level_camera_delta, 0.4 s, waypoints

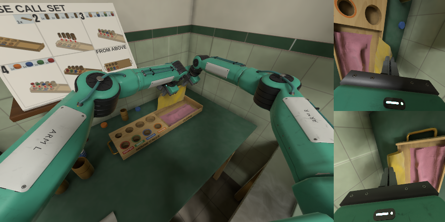R 115 418 772, -34 85 41, 53 53 -66, 2. L -21 419 657, -33 85 40, -54 -52 66, 2. Base. Head -8 40. Camera 1415, 0 65 76, 100 0 0

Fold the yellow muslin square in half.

R510520490499501500498 L505520490500500500501 B500500499
